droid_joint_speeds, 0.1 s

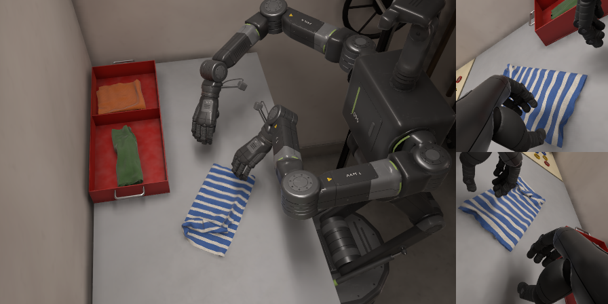R joints 90 57 -101 95 113 -44 -39, 496 -215 83, 2 5 -100, 44 90 6, 40, tips 15 19 124, 21 74 125, 4 74 125, -13 75 122, -28 77 109. L joints 88 3 -100 105 50 -101 120, 410 -58 78, 3 1 -100, -95 -30 -3, 35, tips 15 -22 124, 21 -72 125, 4 -72 125, -13 -72 122, -28 -74 110. Torso joints 313. Base. Camera 647 752 1234, -13 -60 -79, -98 21 0

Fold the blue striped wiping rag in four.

[0.00, 0.00, 0.00, 0.00, 0.00, 0.00, 0.00, 0.58, 0.000, 0.000, 0.000, 0.000, 0.000, 0.000, 0.000, 0.000, 0.000, 0.000, 0.000, 0.000, 0.000, 0.000, 0.000, -0.16, -0.11, -0.07, -0.20, -0.06, -0.08, 0.21, 0.64, 0.000, 0.000, 0.000, 0.000, 0.000, 0.000, 0.000, 0.000, 0.000, 0.000, 0.000, 0.000, 0.000, 0.000, 0.000, 0.000, 0.000, 0.000, 0.00]
